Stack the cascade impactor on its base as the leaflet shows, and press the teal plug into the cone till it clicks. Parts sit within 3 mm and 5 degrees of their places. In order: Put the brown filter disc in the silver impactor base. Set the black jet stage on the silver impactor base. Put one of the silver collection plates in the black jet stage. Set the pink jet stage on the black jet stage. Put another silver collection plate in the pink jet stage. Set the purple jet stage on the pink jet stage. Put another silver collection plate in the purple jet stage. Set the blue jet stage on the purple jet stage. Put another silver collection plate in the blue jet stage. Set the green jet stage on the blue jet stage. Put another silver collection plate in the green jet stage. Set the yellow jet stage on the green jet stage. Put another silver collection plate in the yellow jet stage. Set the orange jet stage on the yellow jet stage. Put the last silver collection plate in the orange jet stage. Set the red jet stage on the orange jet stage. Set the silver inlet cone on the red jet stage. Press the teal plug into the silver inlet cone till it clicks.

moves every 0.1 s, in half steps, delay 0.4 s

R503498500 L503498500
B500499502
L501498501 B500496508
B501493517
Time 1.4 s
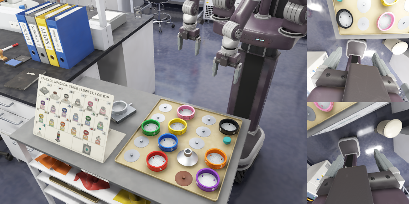C538 R543659556500600500422500562094e566540578 L578665495500600500422500563094e619555518

B501489526
B501485535
B502482543
B503479550
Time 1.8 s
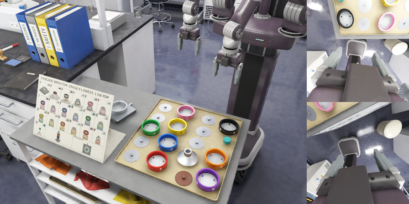C538 R543659555500600500421500561094e566540578 L579665495500600500421500562094e619555518

B503476556
B503474563
B503472569
B504469573
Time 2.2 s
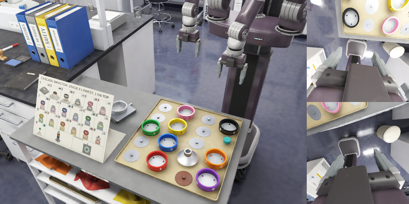C538 R541659548500600500415500552094e562540574 L584665492500600500415500553094e621555519

B505467577
B505466580
B505466582
R501498502 B505465584
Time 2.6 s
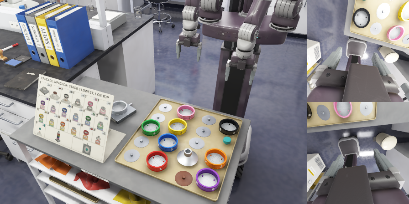C538 R541659535500600500406500535094e557540565 L593665489500600500406500535094e624555522

B505465584
B505465583
B505466581
B504467579
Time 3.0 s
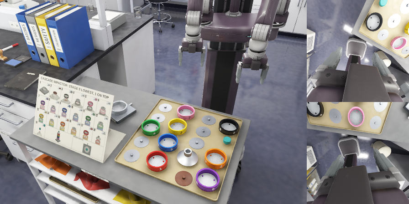C538 R543659519500600500401500511094e552541552 L605665487500600500401500512094e627556527

B504469575
B504471571
B504473566
B503475560
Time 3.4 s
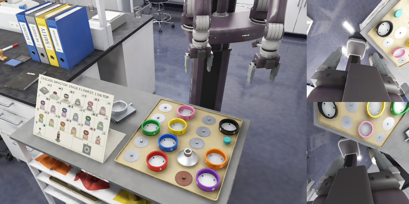C538 R549659504500600500401500487094e550540538 L618665488500600500401500487094e630555532

B502477553
B502480546
B502484538
B501488530
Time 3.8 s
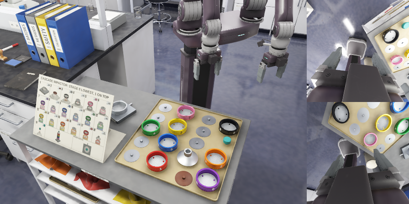C538 R558659493500600500406500466094e552540526 L628665491500600500406500467094e631555537

B501491521
B501495513
hold
hold
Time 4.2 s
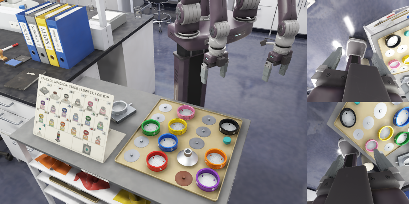C538 R564659487501600500411501454094e554540518 L634665494500600501411500455094e631555540

hold
hold
hold
hold
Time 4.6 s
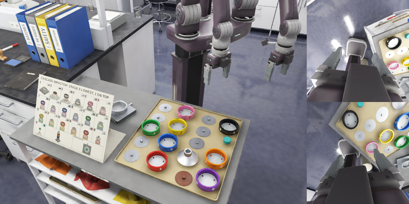C538 R566659486500600500413500452094e555540516 L636665495500600501412500452094e631555541

R499504502 L499504502
R501514503e500516500 L501514503e500516500
R501528503e499532502 L501528503e500532500
R501540503e500542500 L501542503e500544500
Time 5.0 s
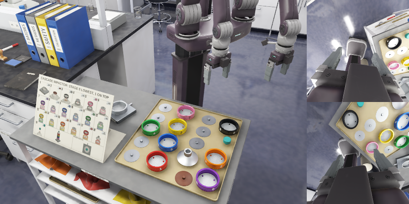C538 R566659486500600500412500452094e555540516 L636665495500600500412500452094e631555541

R499550502e504548491 L499552502e500550496
R499548502e503548493 L499548502e500546496
R499542502e501542498 L499540502e501542498
R501538503e499540502 L500536504e500540500
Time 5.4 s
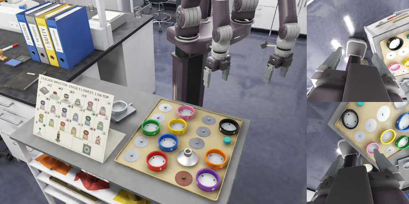C538 R566664486500600500412500452094e555544516 L636669495500600501412500452094e631559541

R501540503e500542500 L500540504e500542500
R501538503e500542500 L501540503e500544500
R499540502e500542500 L500540500e500544500
R499540502e500544500 L499540502e500544500
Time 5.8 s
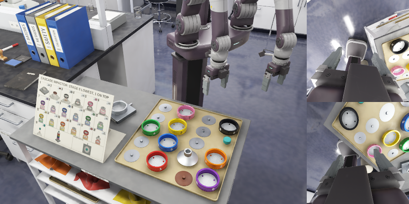C538 R566675486500600500412500452094e555554515 L636680495500600501412500452094e631569541

R499542502e500544500 L499542502e501544498
R501536503e499540502 L501538503e500540500
R501526503e496532509 L501526503e500534504
L501510503
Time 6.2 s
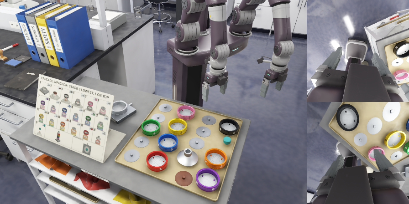C538 R566684486500600500412500452094e555563515 L636689495500600501412500452094e631578541

hold
L499498502
hold
hold
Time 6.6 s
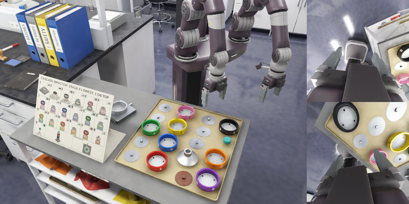C538 R566691486501600500412500452094e555571516 L636696495500600501412500452094e631586541

E499500
E485499
E458498
E424497
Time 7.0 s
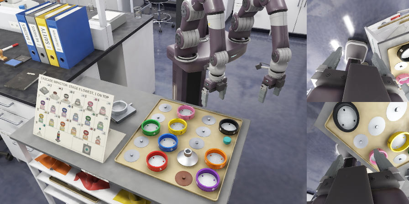C538 R566691486500600500412500452094e555572516 L636696495500600501412500452094e631587541

E392495
E370494
E361494
E367494
E388495
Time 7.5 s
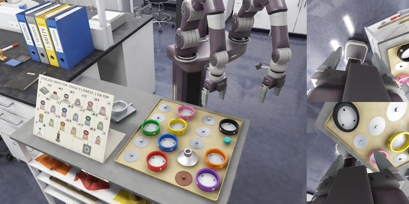C538 R566690486500600500412500452094e555572516 L636696495500600501412500452094e631587541

E421497
hold
hold
hold
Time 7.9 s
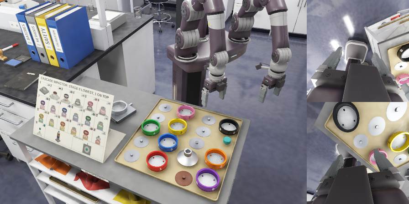C538 R566691486500600500412500452094e555572516 L636696495500600501412500452094e631587541

hold
hold
hold
hold
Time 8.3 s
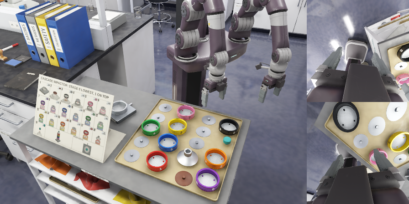C538 R566691486500600500412500452094e555572516 L636696495500600501412500452094e631587541

R490500480497504499500
R478502457494508499460
R467504433493514500460
R459504417492518498460
R454504409490520499474
R452504405488518500500
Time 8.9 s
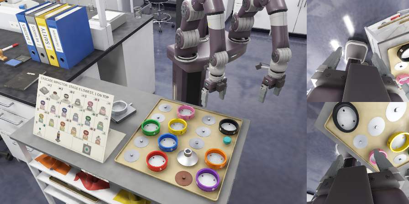C538 R565691484501600499412500453094e554572515 L636696495500600500412500452094e631587541

R452504405488518500500
R452506405487520499500
R453506404487520499500
R453504404488520500500
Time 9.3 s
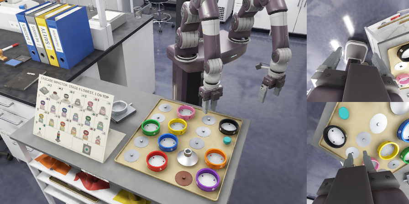C538 R557692467502600494407499463030e549576507 L636696495500600500412500452094e631587541

R452504405488520500500
R452504405487520499500
R450504403487520499500
R450502403488520500500
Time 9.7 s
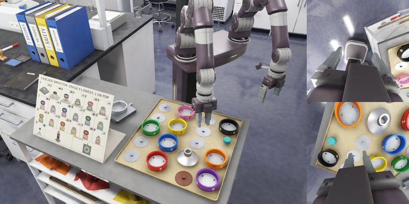C538 R547693447502599487403499477030e544583498 L636696495500600500412500452094e631587541

R452502405488520500500
R454504406487520499500
R454510409487518499500
R455514415488516500500
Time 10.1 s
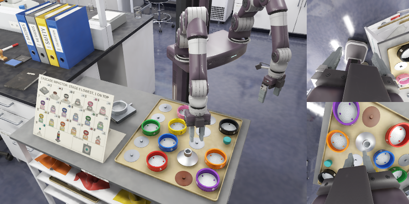C538 R538694429501598481401499490030e538592490 L636696495500600500412500452094e631587541

R469520439491512501500
R484524467493508500500
R494516487
hold
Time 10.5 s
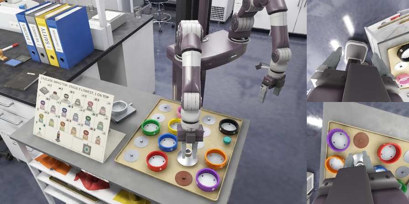C538 R526696406498596473400500505030e533606481 L636696495500600500412500452094e631586541

hold
hold
hold
hold
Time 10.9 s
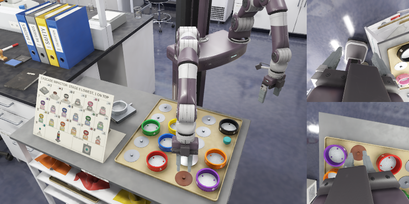C538 R522700397497595470401500512030e531617477 L636696495500600500412500452094e631586542

hold
R502494503
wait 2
R500496504
hold
